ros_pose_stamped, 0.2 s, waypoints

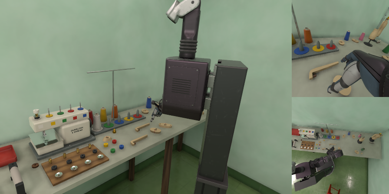R 298 -374 113, 45 11 -89, 28 -96 2, 51, tips 12 -4 105, 12 83 106, 5 37 62, -8 34 55, -18 33 50. Base. Camera -66 717 625, 34 -89 -30, -93 -37 5
pose: {position: {x: 0.2982, y: -0.3739, z: 0.1132}, orientation: {x: -0.961, y: -0.137, z: -0.237, w: 0.025}}
gripper: {position: 0.0512}
thumb: {thumb_x: 0.0124, thumb_y: -0.0040, thumb_z: 0.1046}
index: {index_x: 0.0121, index_y: 0.0831, index_z: 0.1057}
middle: {middle_x: 0.0054, middle_y: 0.0366, middle_z: 0.0620}
ring: {ring_x: -0.0084, ring_y: 0.0336, ring_z: 0.0554}
little: {little_x: -0.0180, little_y: 0.0328, little_z: 0.0503}
base: {forward: 0.0000, left: 0.0000, turn_left: 0.000}

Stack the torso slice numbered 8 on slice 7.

pose: {position: {x: 0.2915, y: -0.3734, z: 0.1074}, orientation: {x: -0.964, y: -0.118, z: -0.237, w: 0.019}}
gripper: {position: 0.0513}
thumb: {thumb_x: 0.0124, thumb_y: -0.0041, thumb_z: 0.1045}
index: {index_x: 0.0123, index_y: 0.0838, index_z: 0.1053}
middle: {middle_x: 0.0054, middle_y: 0.0362, middle_z: 0.0613}
ring: {ring_x: -0.0084, ring_y: 0.0333, ring_z: 0.0547}
little: {little_x: -0.0178, little_y: 0.0328, little_z: 0.0505}
